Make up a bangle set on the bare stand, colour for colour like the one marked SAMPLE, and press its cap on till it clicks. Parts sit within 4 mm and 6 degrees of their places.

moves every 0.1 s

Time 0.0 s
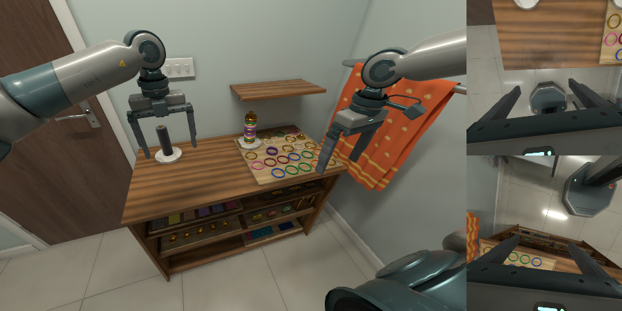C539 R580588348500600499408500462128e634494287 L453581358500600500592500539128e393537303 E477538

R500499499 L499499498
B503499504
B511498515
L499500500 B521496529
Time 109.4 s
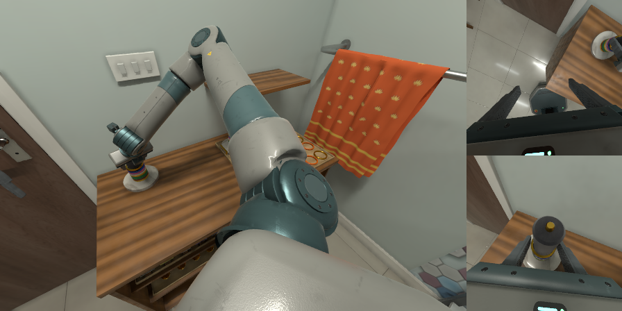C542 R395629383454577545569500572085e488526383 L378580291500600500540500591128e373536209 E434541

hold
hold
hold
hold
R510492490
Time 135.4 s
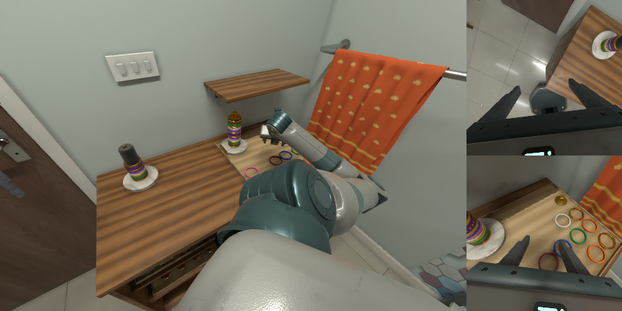C542 R556633423518577561596501471077e602611330 L377580291500600500540500591128e372536209 E434541

R560522498501511499500e512508465
R547524498501509499500e507508471
R531525498e503509478
R515517498
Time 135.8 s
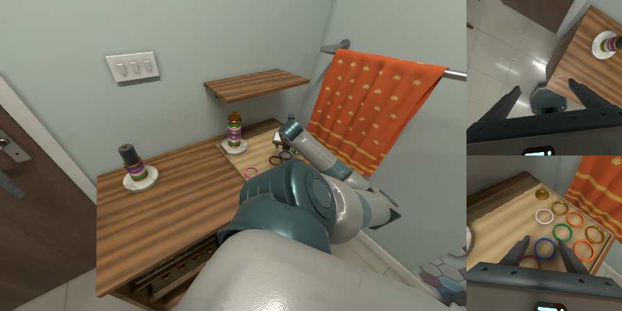C542 R571642423524577559593500462077e605615319 L377580291500600500540500591128e372536210 E434541

R506508498500501500500
hold
hold
hold
R501506499
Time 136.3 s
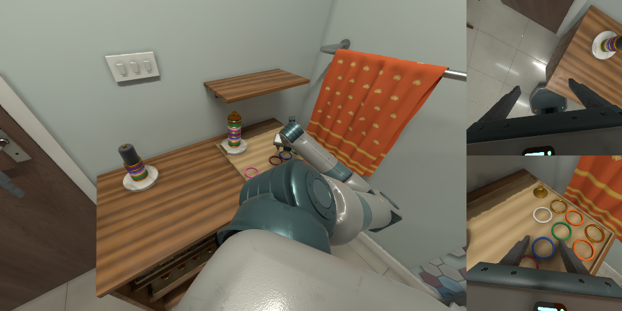C542 R572643422525577559592500461077e605615318 L377580291500600500540500591128e372536210 E434541

R502514498
R502518497
R501515498
hold
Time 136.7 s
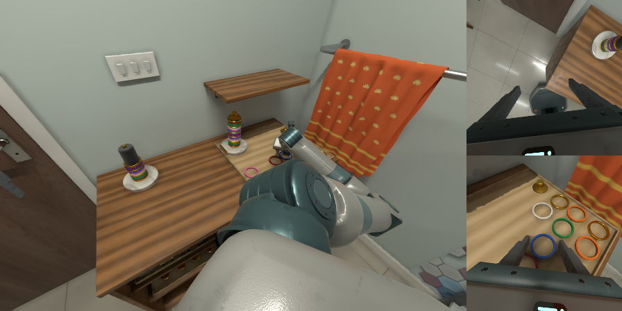C542 R573649422525577559592500461077e605617315 L377580291500600500540500591128e372536210 E434541

hold
R500500499
R501499499500500500483
R501499499
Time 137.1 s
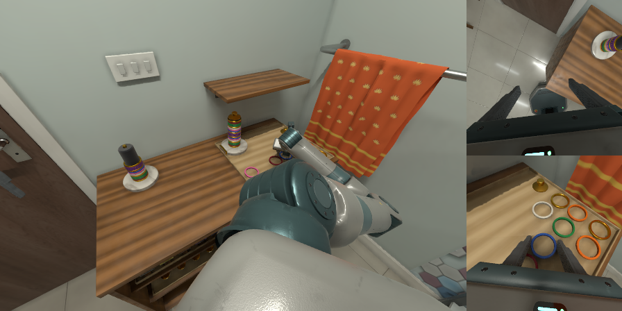C542 R573650422525577559592500461068e604617315 L377580291500600500540500591128e372536210 E434541

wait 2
R500496499
R499485498
R494472497501502500500e499494513
R479466494500506500500e491496528
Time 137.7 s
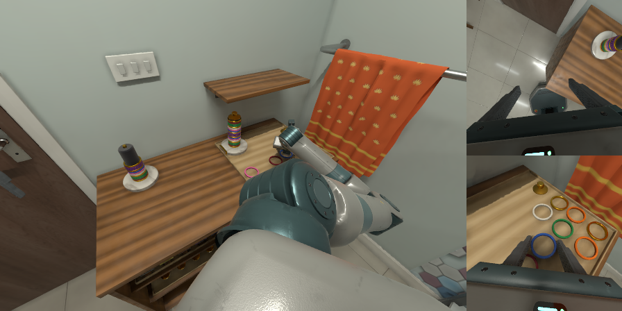C542 R572646422525577559592500461068e605616317 L377580291500600500540500591128e372536210 E434541

R461466492500509500500e480500544
R449470490500510500500
R444472490500509500500
R442473490e476478562
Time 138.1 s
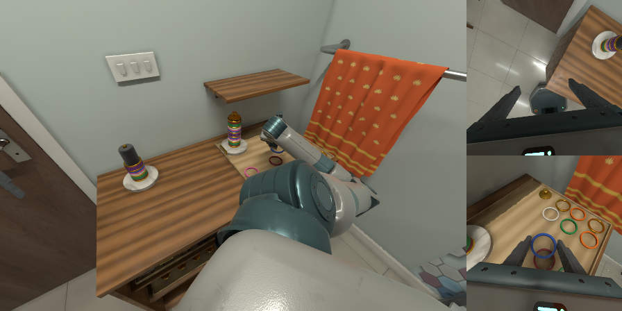C542 R556635419531577556587501451068e597616333 L377580291500600500540500591128e372536210 E434541

R441473490e483456565
R440474491499499500500e487436567
R439475491499497500500e482428566
R438477491499495500500e475433561
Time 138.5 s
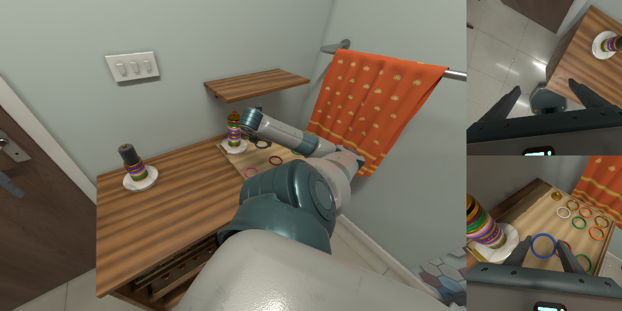C542 R535626416532576556587500451068e592597355 L378580291500600500540500591128e372536209 E434541

R437477492499492500500e467443554
R437477493499490501500e460453547
R437477493499488501500
R437477494500487501500
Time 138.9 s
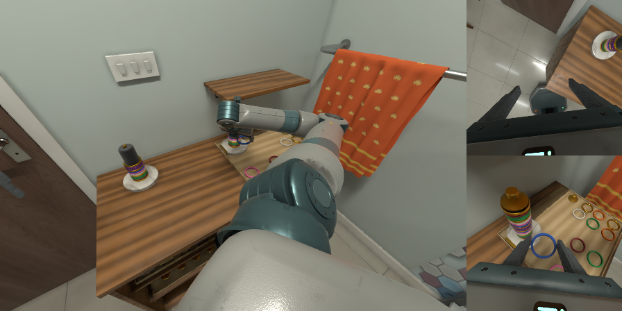C542 R513618414525576559592500461068e579579373 L378580291500600500540500591128e372536209 E434541

R436477494500486500500
R436477494500485500500
R436477494499485500500
R437477494499485501500
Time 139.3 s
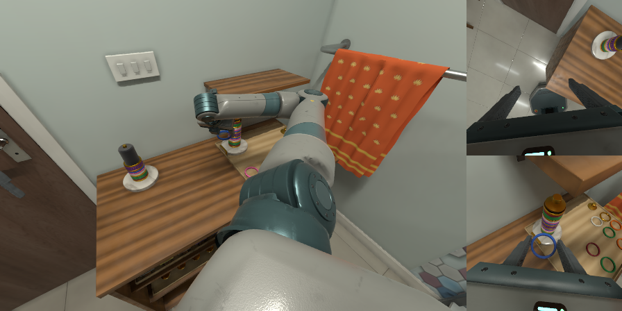C542 R490610413515576563597499477068e563563384 L378580291500600500540500591128e372536209 E434541

R436478493500484501500
R436478491500484501500
R436479489500483501500
R436481487500483501500
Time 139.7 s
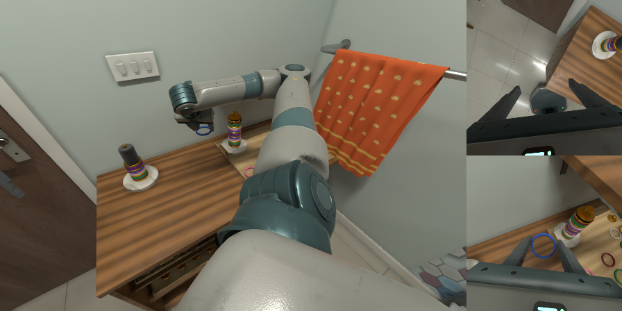C542 R467603411503577564600499496068e547546390 L378580291500600500540500591128e372536209 E434541

R436482485500483501500
R436484483500482501500
R436486481500482501500
R436488479500481501500e457474497
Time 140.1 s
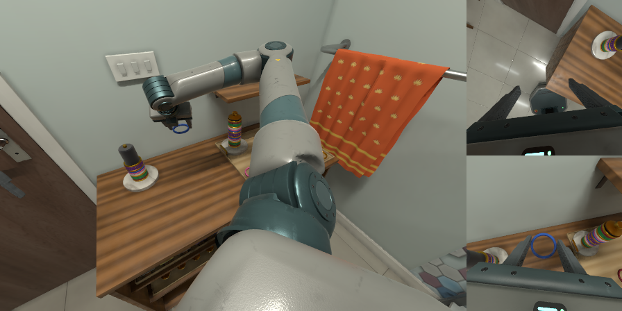C542 R444598406489576564598500517068e530533390 L378580291500600500540500591128e373536209 E434541

R436489476500481500500e456478496
R437491473499481500500e456480494
R437493471500480501500e457478491
R438495469500480501500
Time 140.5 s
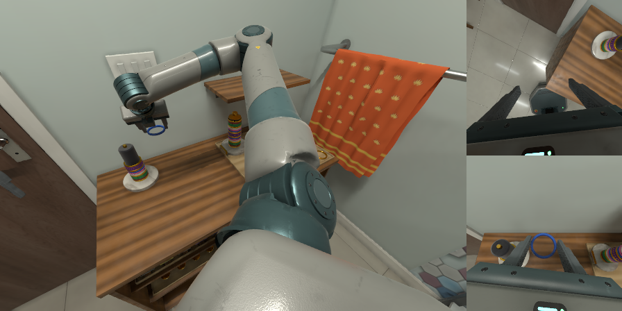C542 R421595397475577559592499539068e515524388 L378580291500600500540500591128e373536209 E434541

R440497467500480501500e458475486
R444501467500481501500e459480486
R450506469500483501500e463490489
R465514478500487501500
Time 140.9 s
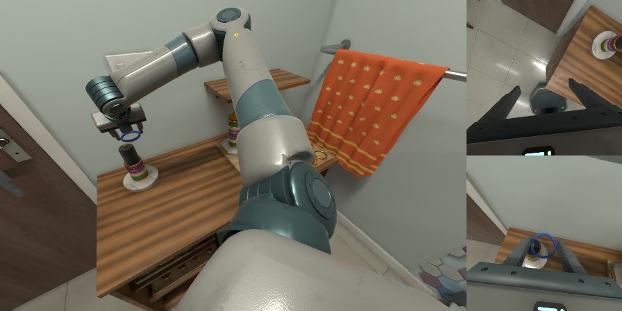C542 R400596386462577552581499559068e500517383 L378580291500600500540500591128e373536210 E434541

R480518487
R493514495
hold
R501501498500499500500
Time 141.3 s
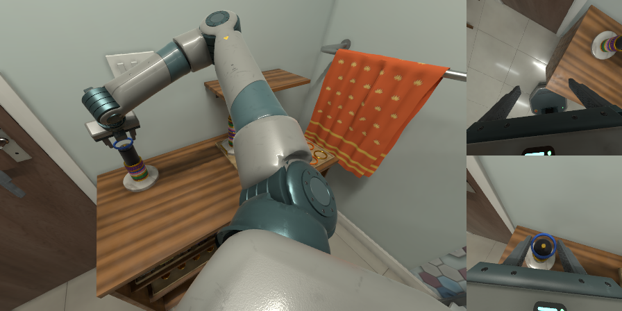C542 R395601383458576549577500564068e495518383 L378580291500600500540500591128e373536209 E434541

hold
hold
R500503499
R500508500
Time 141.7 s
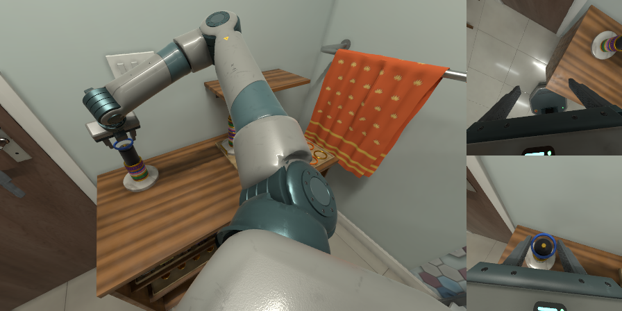C542 R395601383458576549576500565068e495519383 L378580291500600500540500591128e373536209 E434541

R501512499
R501514499e491501498
R501521498e487500496
R500529498
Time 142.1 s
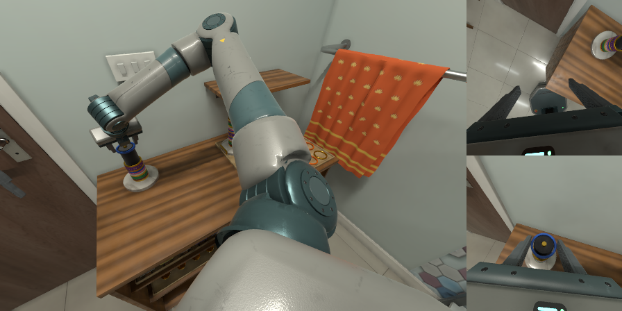C542 R395607383458576549576500565068e493519382 L378580291500600500540500591128e373536209 E434541

R500534498
R501534499
R501527499
R501518499500500500520
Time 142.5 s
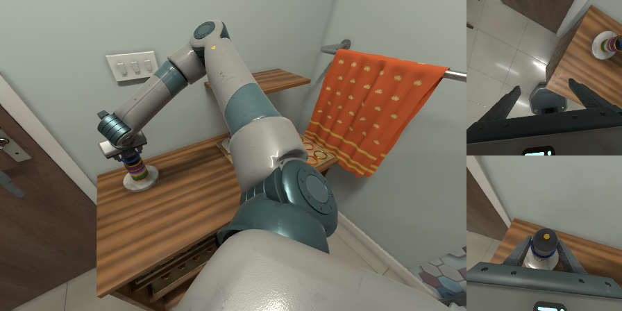C542 R395619383458576549576500565068e489524383 L378580291500600500540500591128e373536209 E434541

R501509498
hold
hold
R501499499
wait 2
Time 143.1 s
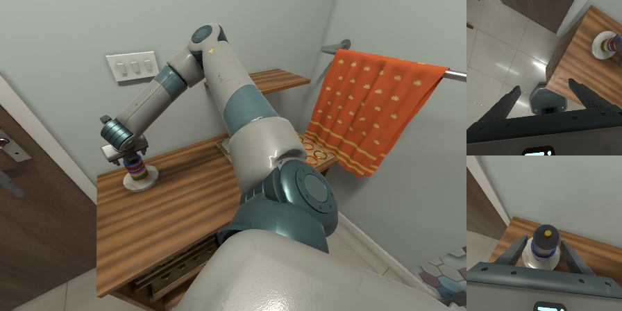C542 R395622383459577549576500565088e488525383 L378580291500600500540500591128e373536209 E434541

R509493489
R518486479e507495501
R528478467e511489500
R535476463500502500500e512488500
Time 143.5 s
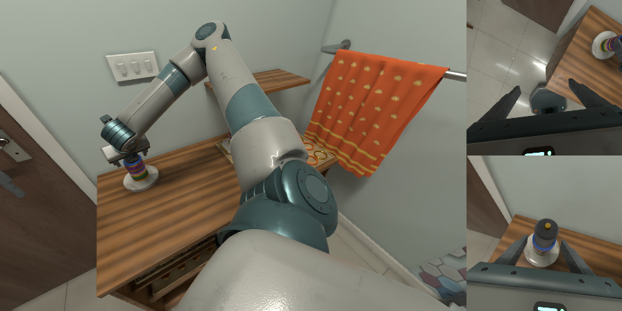C542 R400618377458576549576500565088e491523383 L378580291500600500540500591128e373536209 E434541

R543483472500508500500
R547492487500514500500
R547502503500519499500
R546509514500521499489e502495499
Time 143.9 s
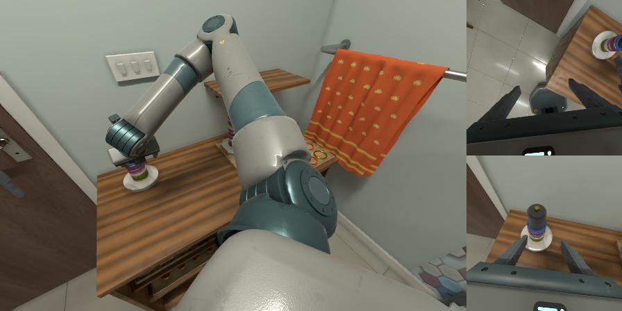C542 R415614371465576554584501554088e494520383 L378580291500600500540500591128e373536210 E434541

R545513520500523499500e502498500
R545514521500523500500
R547516520500523499500e506507504
R548517520500523499500e504502502
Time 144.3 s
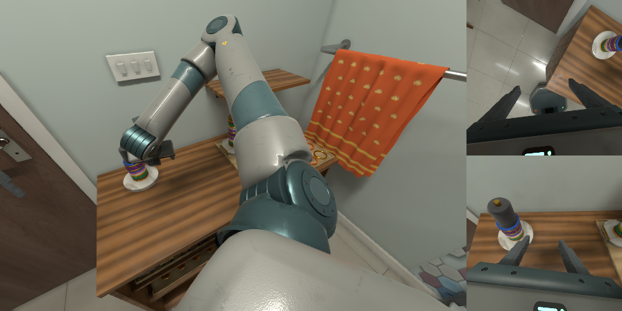C542 R431619378481577561596501529077e497521384 L378580291500600500540500591128e373536210 E434541

R550518520500523499500e507503503
R551518519500523500500
R553520519500523500500
R555522518501523500500
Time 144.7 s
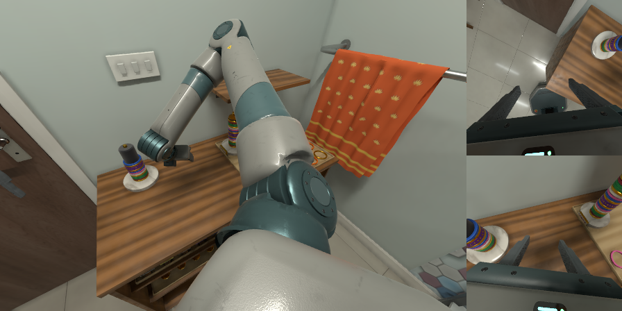C542 R449627386499577564600501501077e503524386 L378580291500600500540500591128e373536210 E434541

R557523518501523499500e527528513
R558523516500523499500e534531513
R560521514500523499500
R561518511500522499500
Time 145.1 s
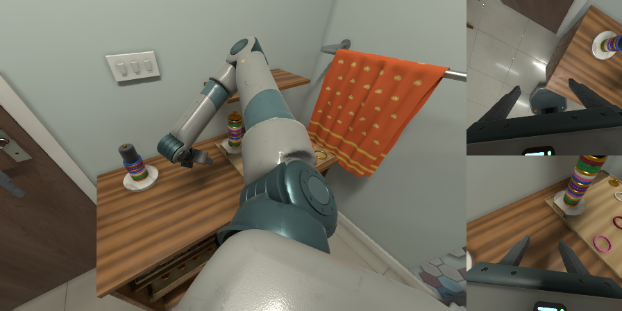C542 R470635392517577561596500472077e515534390 L378580291500600500540500591128e373536209 E434541

R560513507501522500500
R559510504501522500500e543523503
R560507501500523500500
R560504498500523499500
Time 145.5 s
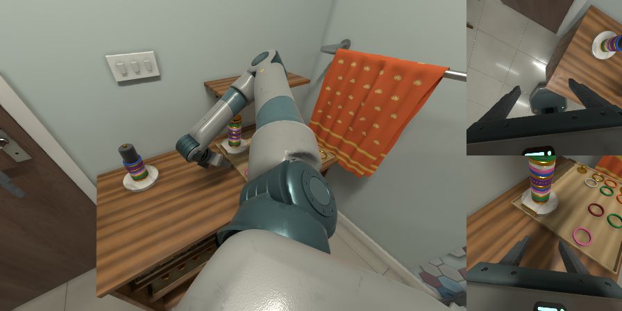C542 R491640394533577554585500447077e532542392 L378580291500600500540500591128e373536209 E434541

R560500496500523499500
R558498494501522499500
R547498494501517499500
R533498495501512499500
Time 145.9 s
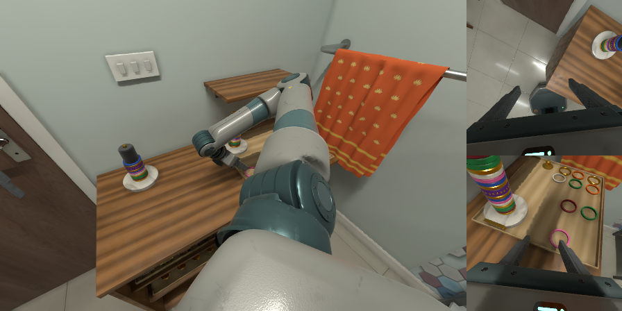C542 R511640392546577543568500427077e555558388 L378580291500600500540500591128e372536209 E434541

R524497496501509499500e527528490
R521496496500508499500e520517491
R521496496500508499500e517506493
R521498496501508500500e514500494
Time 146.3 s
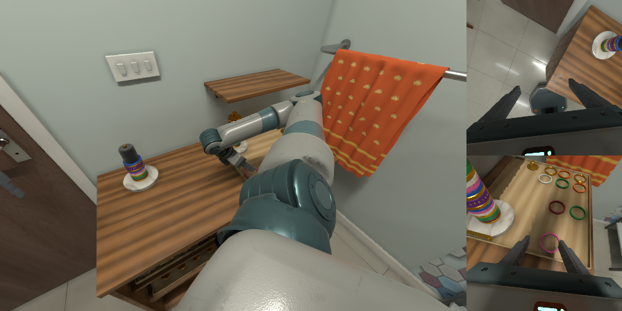C542 R519640391551577538560500420077e565567383 L378580291500600500540500591128e372536209 E434541

R523505496501508500500e515502493
R522511495501508500500e513506493
R516510496e509508494
hold
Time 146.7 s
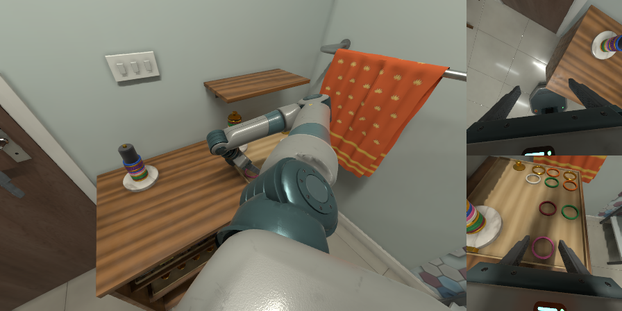C542 R526643390554577534552500415077e570569380 L378580291500600500540500591128e372536209 E434541

hold
hold
hold
R500507500
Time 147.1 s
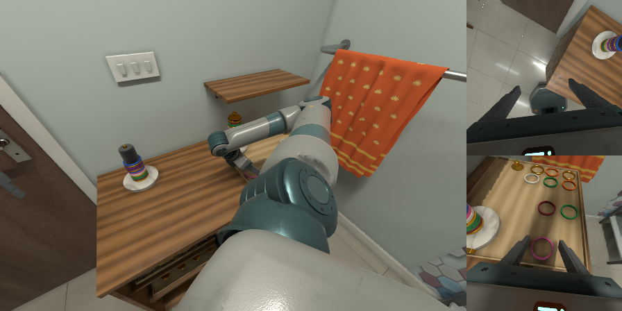C542 R526643390555577534552500415077e571570380 L378580291500600500540500591128e372536209 E434541

R500515501e491499504
R500518500e489499505
R499515500e492500504
R500508499500500500500e495499503
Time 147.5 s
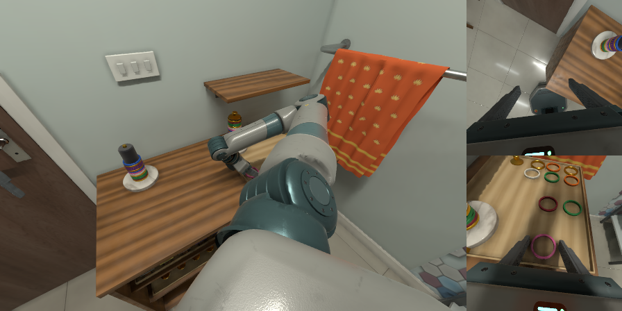C542 R526649390555576534552500415077e568569382 L378580291500600500540500591128e372536209 E434541

Re497501501
hold
R501499499500500500483
hold
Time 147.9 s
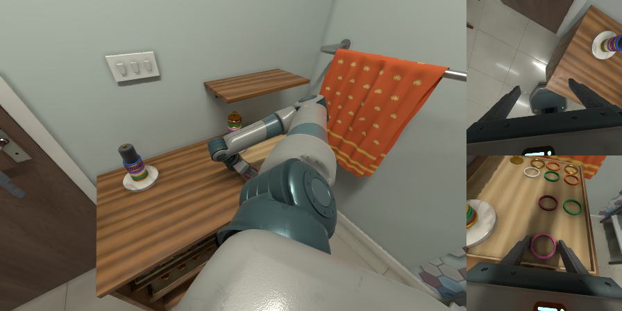C542 R526650390555576534552500415068e568570382 L378580291500600500540500591128e372536209 E434541

hold
hold
R500496499
R498484499500500500492
R493472500500498500500e501495501
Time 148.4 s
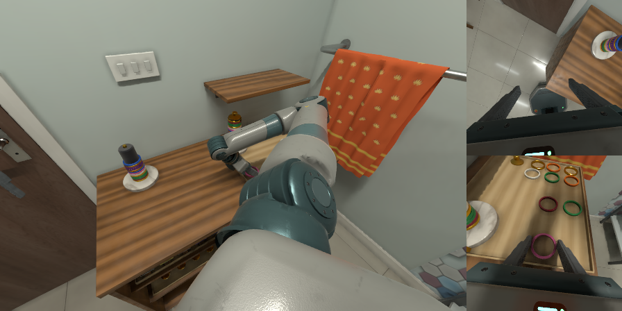C542 R525647390555577533552500415068e568570381 L378580291500600500540500591128e372536209 E434541

R477466504500491500500e486484509
R460466507500484500500e466470518
R446468510500480500500e451458523
R441469510500478500500e443445521 Le501500502
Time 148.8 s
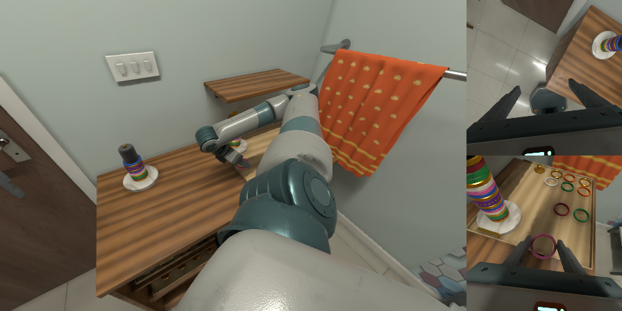C542 R511636393548577543567500426068e560562386 L378580291500600500540500591128e372536209 E434541

R440470509500478500500e440433516
R439468509500477501500e437423508
R439464508500476501500e444428501
R441467505500477501500e454447496
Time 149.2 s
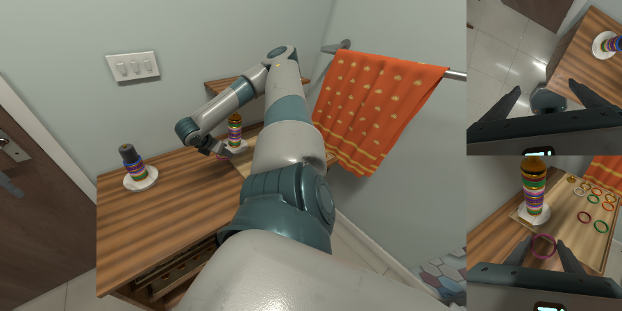C542 R490625397534576555585500448068e539537390 L378580291500600500540500591128e373536209 E434541

R441468504500477501500e463461495
R440467503500477501500e468467494
R440467501500477500500e473471494
R440466499500477500500
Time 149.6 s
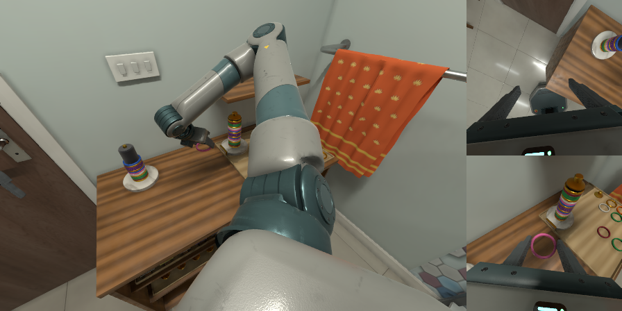C542 R468614398517577562596499473068e526524388 L378580291500600500540500591128e372536209 E434541

R441466497500478501500
R441466495500478501500
R440468493500477501500
R440471491500477501500e478482491
